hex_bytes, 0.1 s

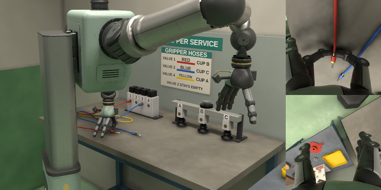R 305 334 1058, 0 100 0, -37 0 93, 126, tips 0 -75 145, 23 74 147, 0 74 147, -23 74 147. L -170 641 1669, 2 99 -14, 49 11 86, 1, tips 0 12 127, 23 -96 135, 0 -7 130, -23 -96 134. Base. Camera 645, 0 25 97, 100 0 0

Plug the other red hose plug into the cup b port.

8008008008008008000008008008008008008008008008008008008007FA7F6793800800800FFF80082081C80081680D8007C383580081680E800800800
